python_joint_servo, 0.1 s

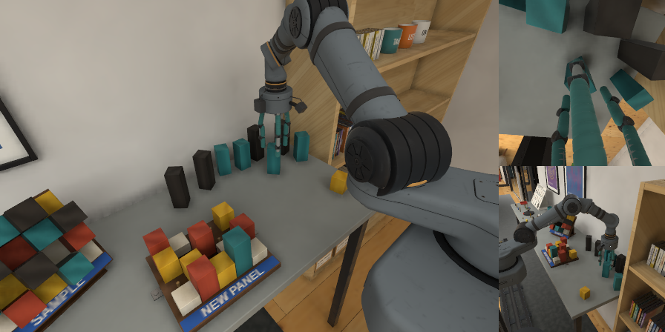R joints -19 42 53 70 -18 67 -97, 636 -133 102, 0 0 -100, 82 -57 0, 72. Torso joints 831. Base. Camera 89 398 557, 65 -50 -57, -63 -77 -5
arm.servo_j([-0.331, 0.737, 0.922, 1.224, -0.318, 1.165, -1.695])
arm.gripper.move(0.072)
torso.move(0.831)
base.move(0.000, 0.000, 0.000)

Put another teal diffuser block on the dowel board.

arm.gripper.move(0.032)
